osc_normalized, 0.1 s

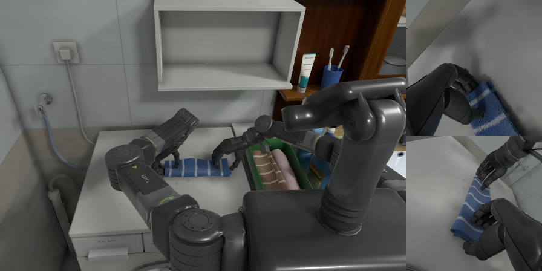R 574 91 20, 1 18 -98, 2 98 18, 41, tips 15 19 124, 21 74 125, 4 75 126, -12 75 122, -28 77 109. L 575 304 22, -1 -20 -98, -3 -98 20, 41, tips 15 -19 124, 21 -75 125, 4 -75 125, -12 -75 122, -28 -77 109. Base. Camera -301 249 786, 81 -7 -58, -6 -100 3

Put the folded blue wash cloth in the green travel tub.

[0.000, 0.000, 0.000, 0.000, 0.000, 0.000, 0.26, 0.001, 0.031, 0.000, 0.000, -0.029, 0.001, 0.006, -0.044, 0.000, 0.003, -0.030, 0.000, -0.001, -0.027, 0.000, 0.000, 0.000, 0.000, 0.000, 0.000, 0.000, 0.26, -0.001, -0.032, 0.000, 0.000, 0.025, 0.000, 0.000, 0.030, 0.000, 0.000, 0.031, 0.000, 0.001, 0.038, 0.000, 0.000, 0.000, 0.000]
